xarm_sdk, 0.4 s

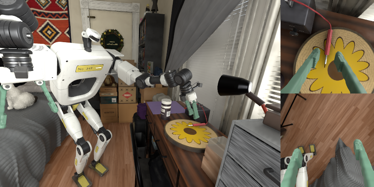R 497 -442 1021, 0 0 -100, 0 -100 0, 124. L 865 223 891, 27 30 -91, 74 -68 0, 36. Camera 1020 -536 1225, -57 77 -29, 80 60 3
right.set_servo_cartesian([497.3, -442.0, 1021.4, 180.0, 0.2, 0.0])
right.set_gripper_position(850)
left.set_servo_cartesian([864.9, 222.5, 891.3, -179.9, -24.0, 47.5])
left.set_gripper_position(248)

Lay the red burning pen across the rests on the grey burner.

right.set_servo_cartesian([497.2, -441.9, 1021.3, 180.0, 0.2, 0.1])
left.set_servo_cartesian([872.1, 228.6, 870.5, -180.0, -24.0, 47.4])
